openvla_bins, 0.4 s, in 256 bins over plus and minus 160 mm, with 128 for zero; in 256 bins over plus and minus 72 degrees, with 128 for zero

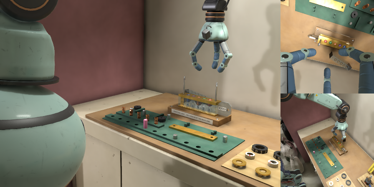R 235 -84 957, -1 97 26, -52 -23 82, 62, tips 0 -38 140, 34 20 141, -34 20 141. Base. Camera 341, 1 -97 -26

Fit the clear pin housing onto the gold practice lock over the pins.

128 146 173 129 67 112 112 128 127 130 128 128 128 128 128 128 128 128 128
